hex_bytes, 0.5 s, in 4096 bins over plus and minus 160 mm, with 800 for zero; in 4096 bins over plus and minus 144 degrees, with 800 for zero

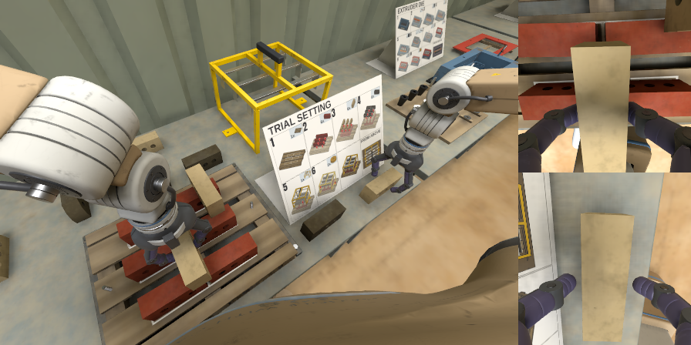R 381 553 382, 1 100 -1, 55 -1 -84, 53, tips 0 -35 145, 0 34 146. L -143 430 136, -1 100 0, 84 1 55, 33, tips 0 24 145, 0 -26 146. Base. Camera 610, 0 80 60, 100 0 0

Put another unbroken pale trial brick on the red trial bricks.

7F9808870800800800D348008C87EA8006FC7D08017F6924800800800CC480098C8B28005B5934800800800
